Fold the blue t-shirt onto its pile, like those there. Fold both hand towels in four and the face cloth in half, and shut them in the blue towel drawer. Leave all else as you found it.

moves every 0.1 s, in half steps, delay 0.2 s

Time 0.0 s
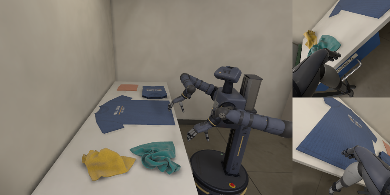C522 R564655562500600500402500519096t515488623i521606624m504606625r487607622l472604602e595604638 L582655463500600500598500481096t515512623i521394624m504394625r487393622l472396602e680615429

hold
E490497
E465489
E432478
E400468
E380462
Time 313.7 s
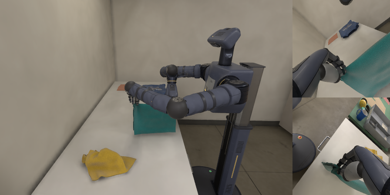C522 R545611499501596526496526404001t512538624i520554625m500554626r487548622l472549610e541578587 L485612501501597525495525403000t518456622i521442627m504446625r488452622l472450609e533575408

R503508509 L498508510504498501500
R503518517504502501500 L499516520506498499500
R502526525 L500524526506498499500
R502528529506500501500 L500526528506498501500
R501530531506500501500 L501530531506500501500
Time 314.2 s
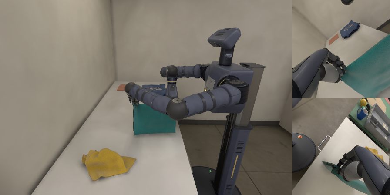C522 R546614501501596528496528404001t512538624i520554625m500554626r487548622l472549610e542579589 L485614504501596528496528404000t518456622i521442627m504446625r488452622l472450609e533578410

R503532531506500499500 L501532533506500501500
R503536535508500499500 L500536536508500499500
R502538539508500499500 L500538538508500499500
R504542541508500499500 L502542541508500501500
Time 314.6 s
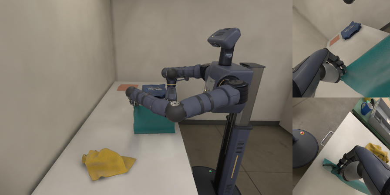C522 R546620508501595532496532405001t512538624i520554625m500554626r487548622l472549610e546582594 L485620511501595532497532405000t518456622i521442627m504446626r488452622l472450609e532584415

R503542543506500501500 L503542543506500501500e497526532
R503544545506500499500 L503546543506500501500e499528534
R503546545508500499500 L503546545508498501500e500534536
R503548545508500499500 L503548545508498499500
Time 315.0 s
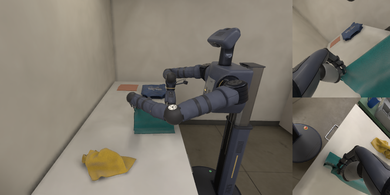C522 R546629518501593537496537407001t512538624i520554625m501554626r487548622l472549610e552586602 L485629520501593537496537407000t518456622i521442627m504446626r488452622l472450609e532591422

R503548545508500501500 L503546545508500499500
R503548545508500501500 L501546547508500501500
R503546547508500499500 L501546547508500501500
R503546547506500499500 L501546545506500501500
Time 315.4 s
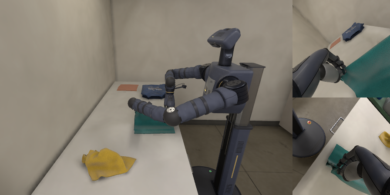C522 R547640528502591542496542409001t512538624i520554625m501554626r487548622l472549610e559589608 L486639530502591542497543410000t518456622i521442627m504446626r488452622l472450609e533599431

R501544545506500501500 L501546543506500501500
R504542541506500499500 L501542543508498501500
R504540539506500499500 L502540541508498501500
R502538539506500501500 L502536539506500499500e509506556
